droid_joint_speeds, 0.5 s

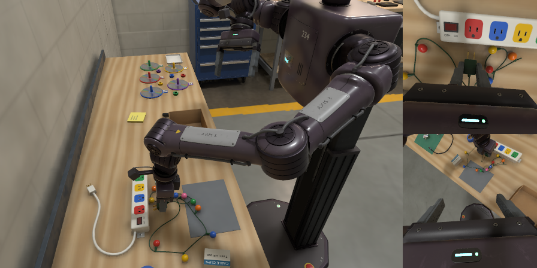R joints 93 43 -52 144 -84 10 -22, 323 -14 383, 26 52 -82, 65 -72 -25, 110. L joints 70 29 -86 68 -71 -19 125, 582 171 46, 14 0 -99, -1 -100 0, 24. Torso joints 828. Camera 557 710 729, -14 -78 -61, -98 18 0

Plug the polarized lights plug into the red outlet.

[0.00, 0.00, 0.00, 0.00, 0.00, 0.00, -0.01, 0.00, -0.01, -0.06, -0.02, -0.14, 0.04, 0.03, -0.05, 0.79, 0.000]
